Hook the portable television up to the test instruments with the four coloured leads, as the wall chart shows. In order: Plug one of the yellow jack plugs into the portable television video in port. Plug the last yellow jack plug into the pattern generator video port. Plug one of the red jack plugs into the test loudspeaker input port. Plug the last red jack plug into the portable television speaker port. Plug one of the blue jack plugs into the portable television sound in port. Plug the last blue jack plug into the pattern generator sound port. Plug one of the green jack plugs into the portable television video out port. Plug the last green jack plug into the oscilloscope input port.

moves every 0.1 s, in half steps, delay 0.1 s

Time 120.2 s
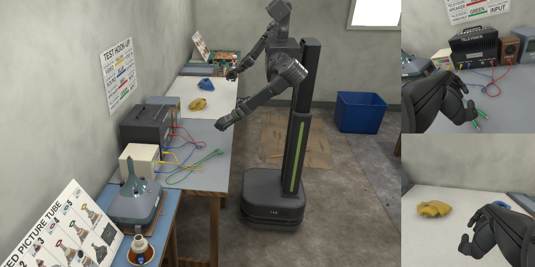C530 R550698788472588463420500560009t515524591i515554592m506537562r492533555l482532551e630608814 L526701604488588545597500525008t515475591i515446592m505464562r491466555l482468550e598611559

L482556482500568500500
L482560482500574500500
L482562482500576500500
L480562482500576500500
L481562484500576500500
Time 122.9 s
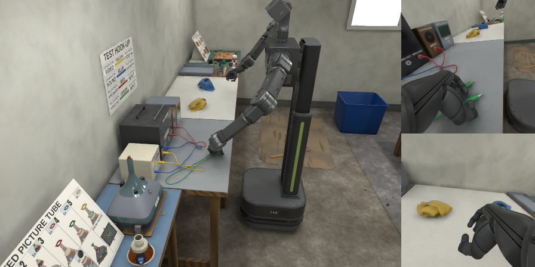C530 R550698788472588463420500560009t515524591i515554592m506537562r492533555l482532551e630608814 L525737601538588527558500418008t515475591i515446592m505464562r491466555l482468550e572648569

hold
hold
hold
L502500499
hold
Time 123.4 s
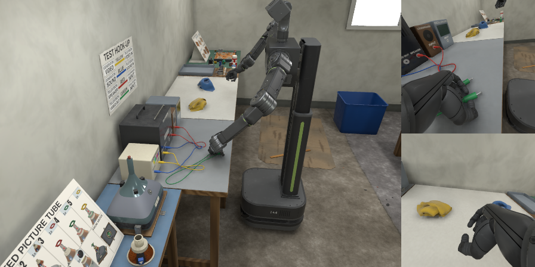C530 R550698788472588463420500560009t515524591i515554592m506537562r492533555l482532551e630608814 L525738601538588527558500418007t515475591i515446591m505464562r491466555l482468550e572649569

hold
Lt500498500i500502500
Lt500496500i501505500
hold
Li501505500
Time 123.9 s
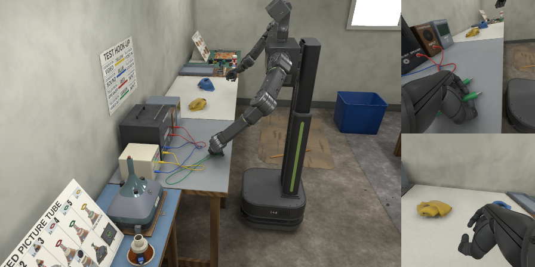C530 R550698788472588463420500560009t515524591i515554592m506537562r492533555l482532551e630608814 L525738601538588527558500418004t515473591i515449592m505464562r491466555l482468550e572649569

Lt500503500i500501500
Lt500500499i500502499l500500499
Lt500497497i500504497m500500498r500500498l501500498
Lt501495497i501505497m500500497
Lt500494498i501506498r500500498l501499498
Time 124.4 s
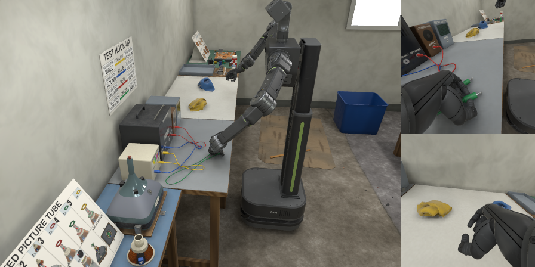C530 R550698788472588463420500560009t515524591i515554592m506537562r492533555l482532551e630608814 L525738601538588527558500418002t515472589i515452591m506464561r492466554l482468549e572649569

L500504500m500500497r500500498l501500498
L500506500m500500497r500500498
L502508499r500500498l500500498
L502506499m500500497r500500498l500500498
Lr500500498
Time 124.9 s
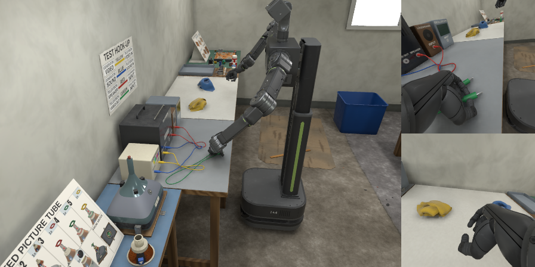C530 R550698788472588463420500560009t515524591i515554592m506537562r492533555l482532551e629608814 L525739601538588527558500418001t515472590i516453591m506464557r492466551l482467546e572650570

hold
Lm500500498r500500498l500499498
hold
L502502499
L502498499m500499499r500499499l500499499
L502490499501496497500
L502476499502490495500
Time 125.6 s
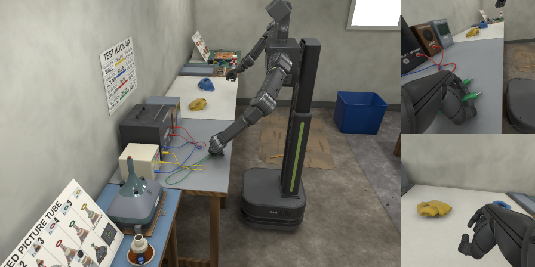C530 R550698788472588463420500560009t515524591i515554592m506537562r492533555l482532551e630608814 L525738601538588527558500419002t515472590i515452591m506463553r492465548l482466543e572649569

L500462500504480488500
L497450499508466482500r500499499l500499500
L489446500511454474500
L478446505513444469500
L464450508517438467500
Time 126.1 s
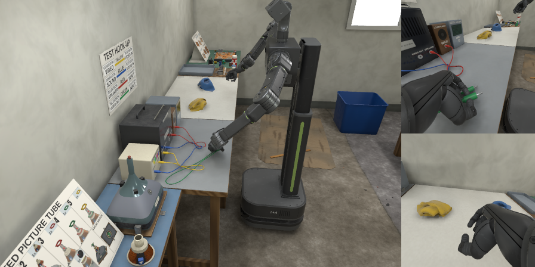C530 R550698788472588463420500560009t515524591i515554592m506537562r492533555l482532551e630608814 L524730601541582539573495432002t514472590i515452592m506463553r492464547l482465543e575644566

L451452513519434468500
L442456517522432469500
L435460520521430472500
L431466522521430476500
L426470526520428479500
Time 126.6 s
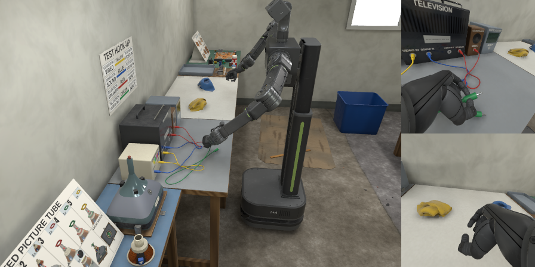C530 R550698788472588463420500560009t515524591i515554592m506537562r492533555l482532551e630608814 L513721605533566567594483471002t514472590i515452592m506463553r492464547l482465543e576641565

L423478527516426481500
L421484530512426482500
L420494533510426481500e473494509
L419502535506424483500e450482516
L419512535502424480500
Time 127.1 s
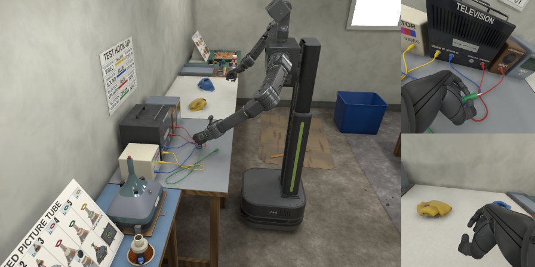C530 R550698788472588463420500560009t515524591i515554592m506537562r492533555l482532551e630608814 L494717613499555583592468523002t514472590i515452592m506463553r492464547l482465543e572640566

L422520532497426477500
L425526528496426474500
L429532527492428471500e406484560
L434536525493430468500t501494497i501506497e414498565
L441538524495430465500e424512568
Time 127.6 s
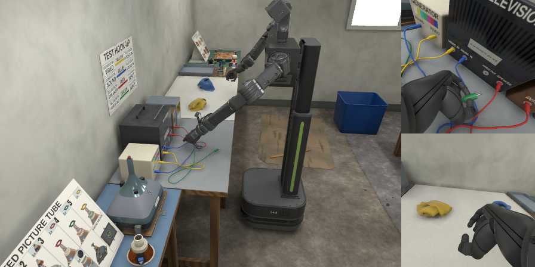C530 R550698788472589463420500560009t515524591i515554592m506537562r492533555l482532551e630608814 L477723619467559574561454564002t514472590i515452592m506463553r492464547l482465543e555636576

L446536522498434464500e435522568
L452532520501438465500e445532566
L459524515502446469500e457534559
L464518513503458475500e465530553
L471510509503472481500e475522540
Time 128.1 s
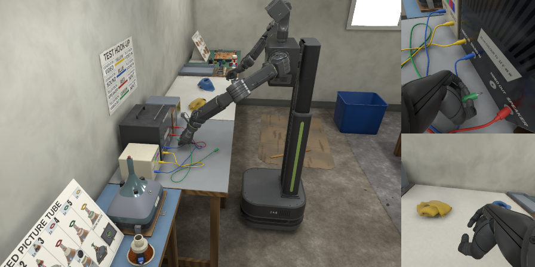C530 R550698788472588463420500560009t515524591i515554592m506537562r492533555l482532551e630608814 L467729621455567558521444580002t514472590i515452592m506463553r492464547l482465543e545640586

L481506506503484490500e482514529
L488502503500492496500
hold
hold
hold
